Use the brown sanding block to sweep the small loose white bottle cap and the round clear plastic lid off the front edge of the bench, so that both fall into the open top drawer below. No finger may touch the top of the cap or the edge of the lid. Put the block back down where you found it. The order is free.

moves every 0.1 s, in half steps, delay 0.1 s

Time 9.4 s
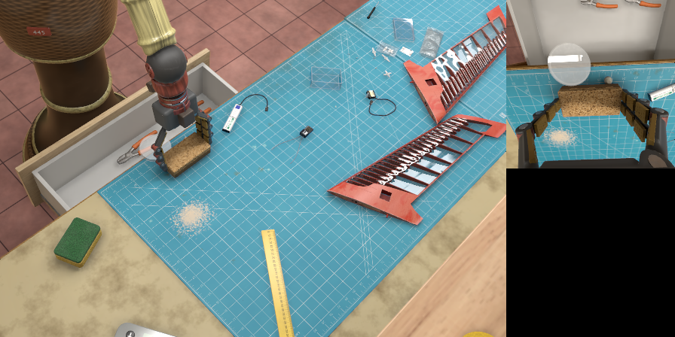C556 R483793456512598488570500571116e432643518

R466496534
R468496531
R478488519
R489480506
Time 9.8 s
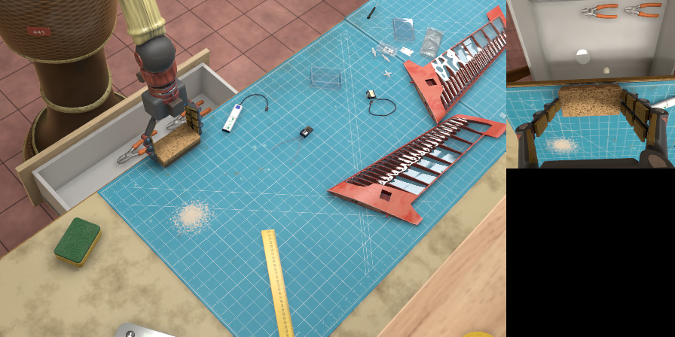C556 R477792462512599488570500571116e429639520

R512470481500504500500
R530466461500506500500
R549472440500508500500
R560482426500510500500
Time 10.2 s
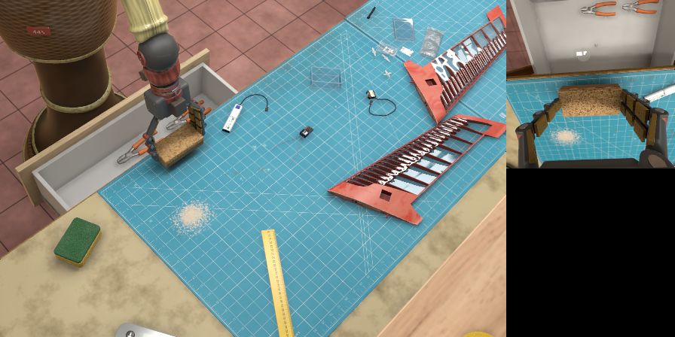C556 R483786454512599488573500569116e431640518

R564490419500510500500
R566494416498510498500
R566494416498510498500
R564494419498512498500
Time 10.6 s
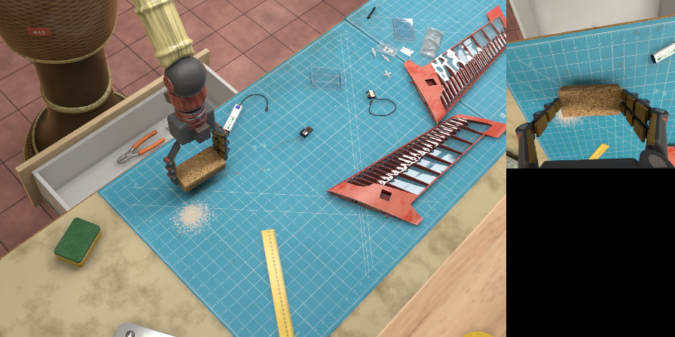C556 R497786436510599488578500563116e438653511

R558498426497510497500
R550506436497508497500
R533520456
R520528477498502498500
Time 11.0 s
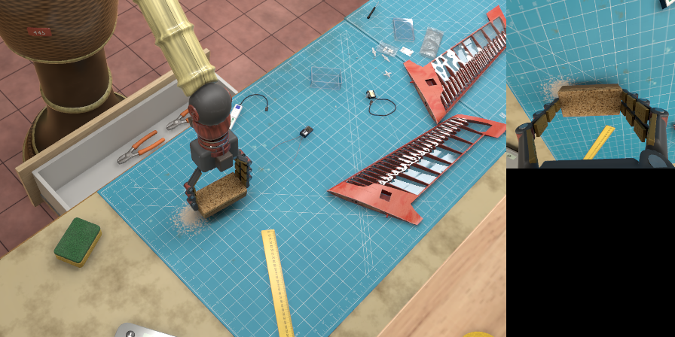C556 R507787422510599487581500558116e442666506

R505528495
R500514500
R497504503
hold
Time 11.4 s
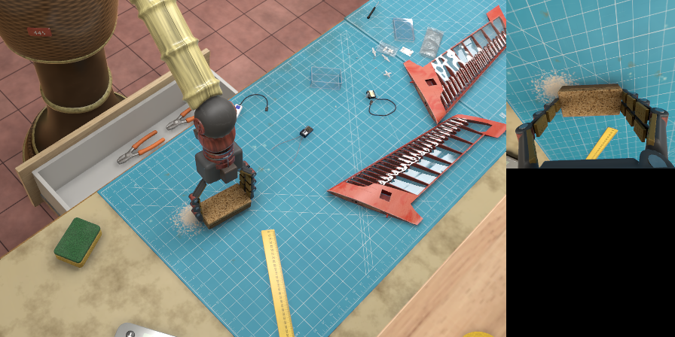C556 R509793420510598486582500558116e443675504

hold
R498496502500500500516
hold
hold
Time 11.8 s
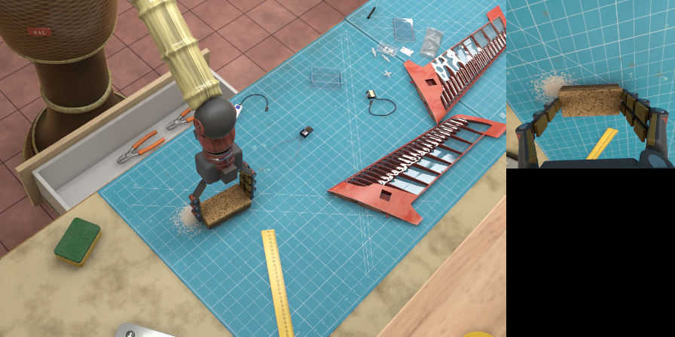C556 R509793420510599486582500558116e444675503

hold
hold
hold
hold
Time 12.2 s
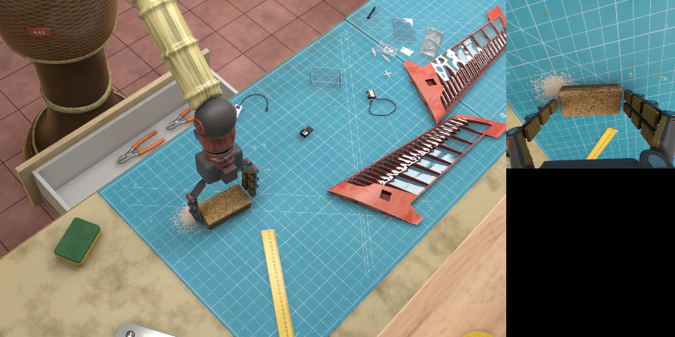C556 R509793420510599486582500558132e444675504

hold
R497496503
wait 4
R497494505
hold
hold
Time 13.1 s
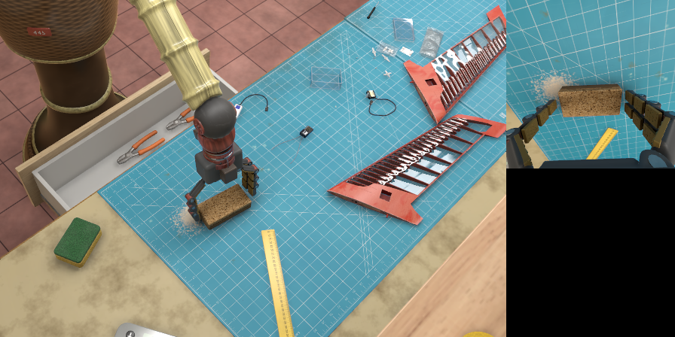C556 R509793420510599486582500558132e443675504

hold
R495478505
R492458510
R485434517
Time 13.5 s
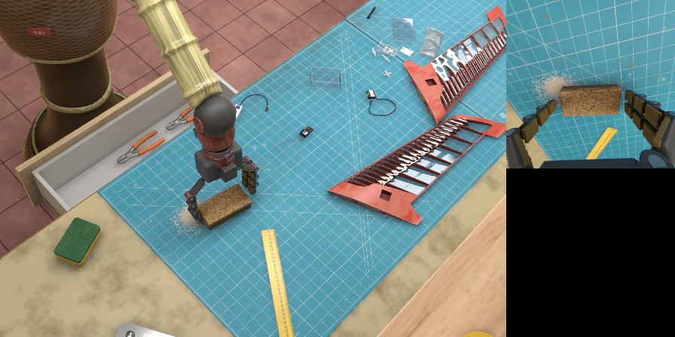C556 R509790421510598486582500558132e443671504

R475426528
R458428542
R440440556
R432450564
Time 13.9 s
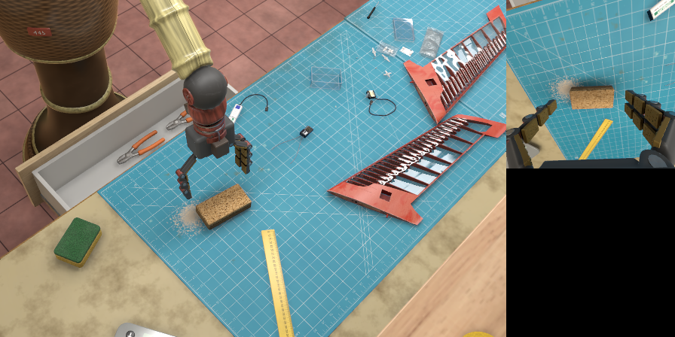C556 R501776429511598485582500558132e437651510

R432452564
R439458558
R449464548
R462476535
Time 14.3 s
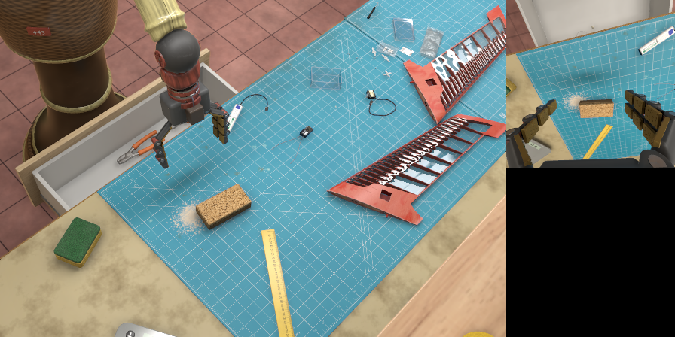C556 R489767441511598485582500558132e430635518

R474484522
R486492511
R495494505
hold
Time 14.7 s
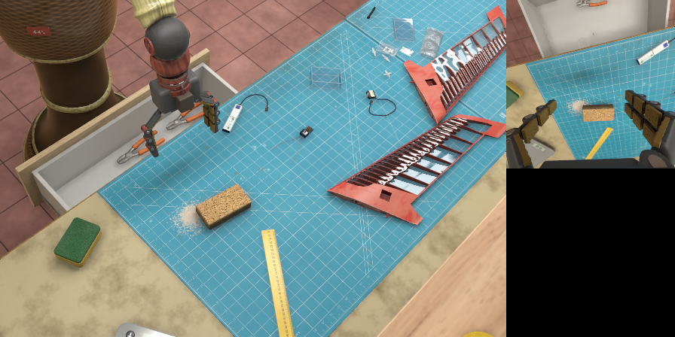C556 R485766444510598486582500558132e428632520

hold
hold
hold
hold
